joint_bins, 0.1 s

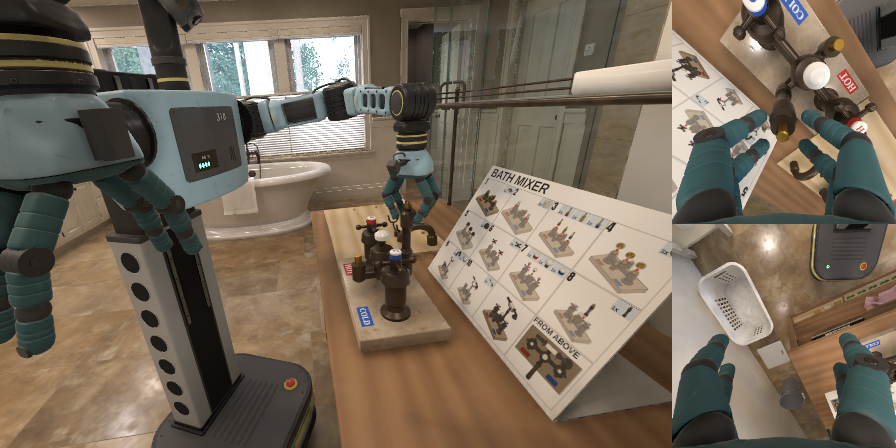R joints -38 85 64 116 -82 115 114, 344 -429 304, 0 0 -100, 0 100 0, 112, tips 19 -66 131, 19 66 131, -19 66 131, -19 -66 131. L joints 99 15 -99 69 100 -86 33, 546 51 198, 0 0 -100, -94 35 0, 35, tips 19 25 131, 19 -25 131, -19 -24 131, -19 25 131. Torso joints 650. Base. Camera 586 -578 416, -30 89 -36, 95 29 -7

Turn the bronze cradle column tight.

128 128 128 128 128 128 128 255 128 128 128 128 128 128 128 128 128 128 128 128 129 130 128 133 128 129 176 79 128 128 128 128 128 128 128 128 128 128 128 128 128 128 128 128
